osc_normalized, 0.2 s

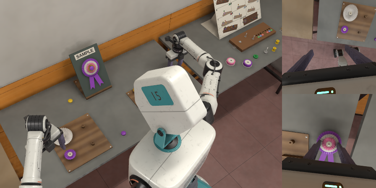R 424 -658 807, 0 0 -100, -29 -96 0, 65. L 439 271 1038, 0 0 -100, 0 -100 0, 128. Base. Camera -184 558 2251, 35 -51 -79, -79 -61 4

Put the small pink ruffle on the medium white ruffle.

[0.000, -0.001, 0.011, 0.000, 0.000, 0.000, -0.02, 0.000, 0.000, 0.000, 0.000, 0.000, 0.000, -1.00, 0.000, 0.000, 0.000]
